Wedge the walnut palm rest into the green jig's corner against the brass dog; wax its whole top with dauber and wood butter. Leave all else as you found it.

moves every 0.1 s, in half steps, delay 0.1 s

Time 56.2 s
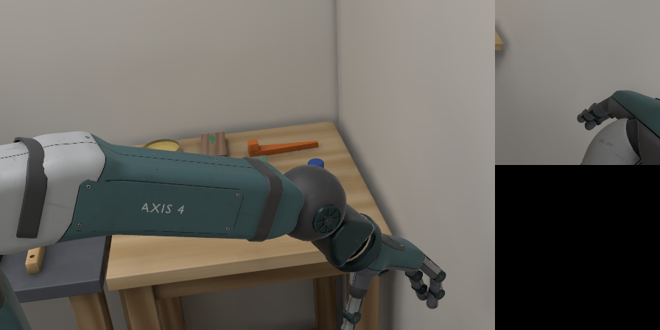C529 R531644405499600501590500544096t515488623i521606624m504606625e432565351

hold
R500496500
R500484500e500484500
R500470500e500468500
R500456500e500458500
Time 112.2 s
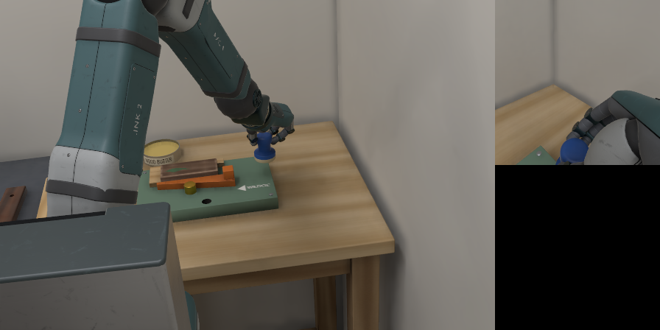C529 R495652545471582549588504547023t515528624i521564625m505567624e461547447

R593552494500516498500
R578550495500512500500
R554546495500508500500
R532538496500506500500
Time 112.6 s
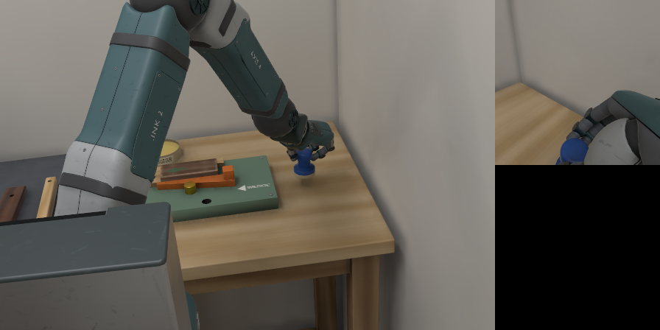C529 R514663544476582552593504537023t515528624i521564625m505567624e471554453

R516522497
R506508498
R502502498500500498500
R500502498
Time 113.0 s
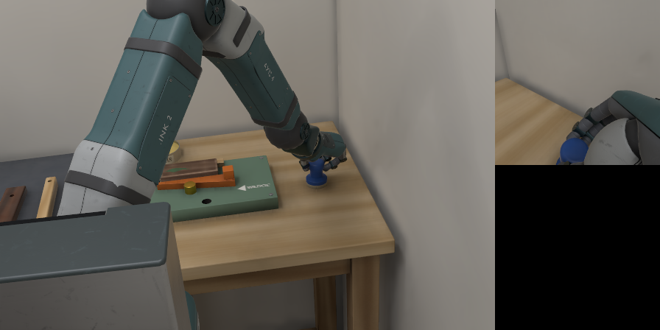C529 R518668544478582553594504534023t515527624i521564625m505567624e474558456

hold
R500500500500500500500t501517496i499489497m500495499
Rt500506499i499496499m500498500
Rt500499500i500501500m500501500
Rt500497500i500503500m500503500
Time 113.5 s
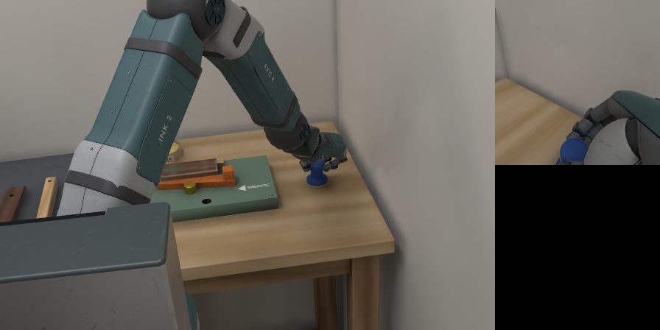C529 R518668544478582553594503535024t515527624i521565625m504567625e474558456

Rt500496500i500505500m500505500
Rt500489500i500513500m500512500
Ri500511500m500508500
Rt500494500i500507500
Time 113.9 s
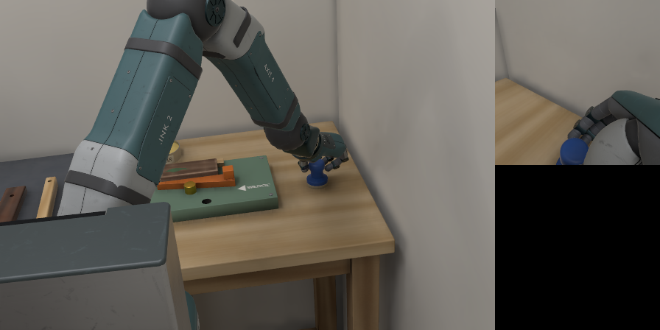C529 R518668544478582553594503535036t515521624i521571625m504573625e474558456

hold
hold
R500498498m500501501
R502484494
R503470488500502500500t500494500i500506500m500506500
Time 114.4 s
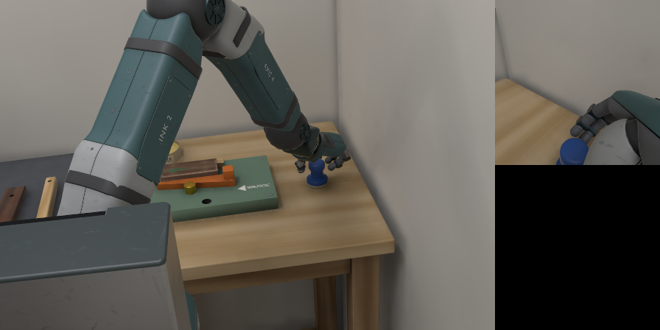C529 R518667544478582553594503534048t515515624i521578625m504578625e474558456

R499458478t500486500i500513500m500513500
R492454465500502500500i500512500
R477452447500502500500t500492500
R464448430
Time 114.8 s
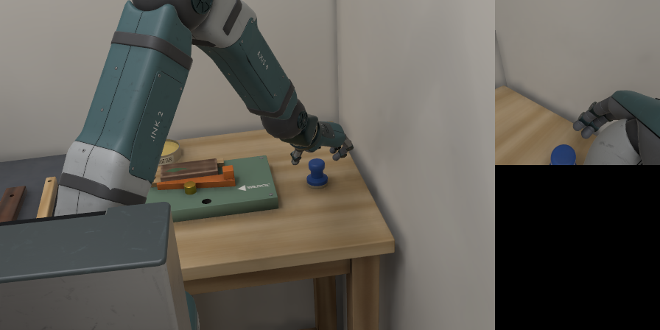C529 R517659538479582553594503533072t515503625i521590626m504590626e471552450

R459448423
R460452429
R467464446498502502500
R476474463
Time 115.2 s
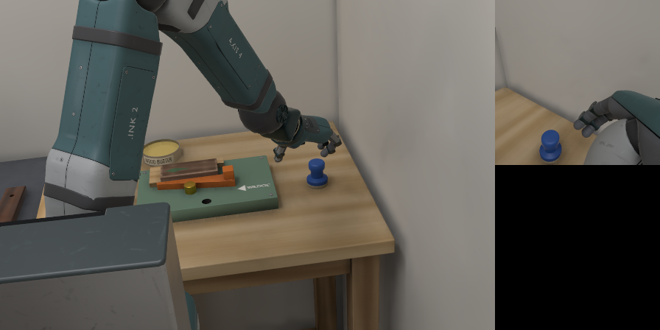C529 R510648523480582554595502532075t515502625i521591625m504591625e463542435

R487486481
R496496494500500500500
hold
hold
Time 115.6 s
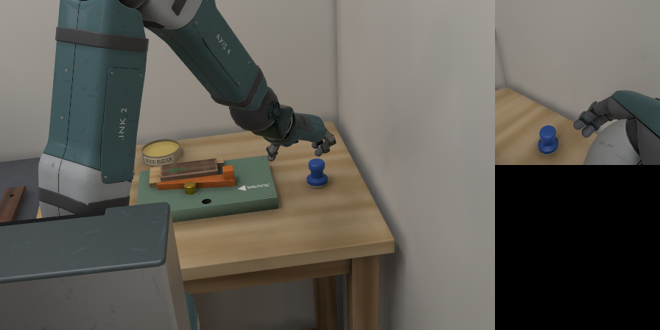C529 R507646519480582554595503532075t515502625i521591625m504591625e459539430

hold
hold
hold
hold
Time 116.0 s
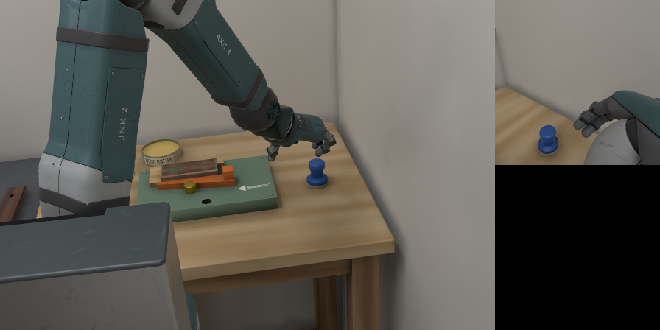C529 R507646519479582553595503532075t515502625i521591625m504591625e459539430

hold
hold
hold
hold
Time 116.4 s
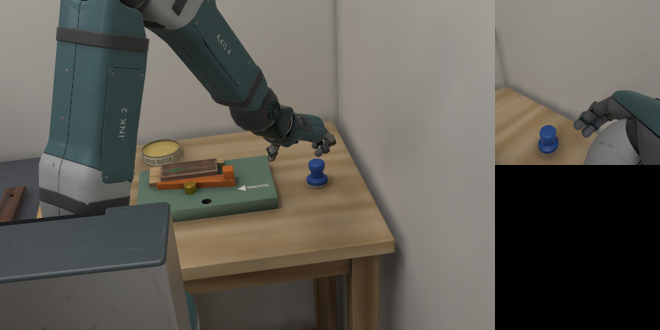C529 R507646519479582553595503532075t515502625i521591625m504591625e459539430

done
